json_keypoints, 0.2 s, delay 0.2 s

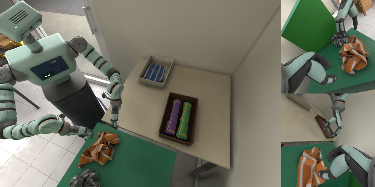R 610 -23 141, 14 4 -99, 60 79 12, 38, tips 13 14 104, 18 64 105, 3 65 105. L 648 145 150, 7 -8 -99, -77 63 -10, 26, tips 12 -20 105, 18 -59 105, 3 -59 106. Base. Camera 1020 91 838, -51 33 -79, 61 79 -7
{"right": {"points": [592.4, -27.4, 259.7, 592.3, -46.0, 137.6, 627.1, 0.4, 144.4], "thumb": [12.6, 13.7, 104.3], "index": [17.9, 64.5, 105.4], "middle": [3.4, 65.0, 105.3]}, "left": {"points": [639.8, 154.4, 268.9, 630.1, 159.9, 147.2, 665.9, 130.6, 151.9], "thumb": [12.2, -19.9, 104.5], "index": [17.7, -58.9, 105.4], "middle": [3.5, -59.1, 105.5]}, "base": [0.0, 0.0, 0.000]}

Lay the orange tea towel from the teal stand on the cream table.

{"right": {"points": [624.4, -102.7, 254.9, 607.2, -91.2, 134.6, 640.1, -62.3, 140.8], "thumb": [12.7, 20.6, 104.3], "index": [17.9, 57.9, 105.4], "middle": [3.4, 56.9, 105.3]}, "left": {"points": [647.7, 136.2, 267.2, 639.9, 136.5, 145.1, 675.7, 105.2, 152.2], "thumb": [12.3, -20.0, 104.6], "index": [17.7, -59.2, 105.7], "middle": [3.5, -59.2, 105.6]}}
